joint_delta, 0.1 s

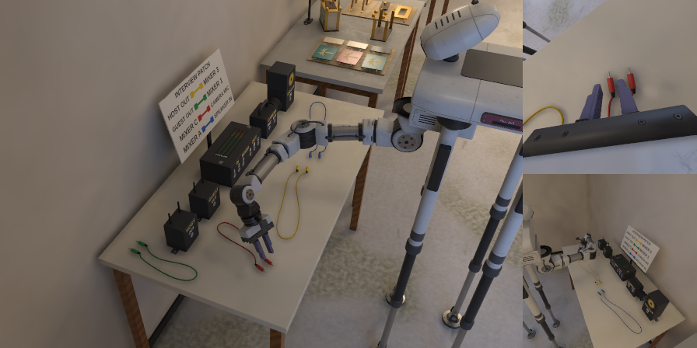R joints -7 82 -93 74 113 -79 -81, 569 472 44, -46 18 -87, 36 93 0, 26. Torso joints 642. Base. Camera 138 1508 1361, 30 -70 -65, -92 -40 0

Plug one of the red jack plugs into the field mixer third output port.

R499498499500498502500500 B500500500
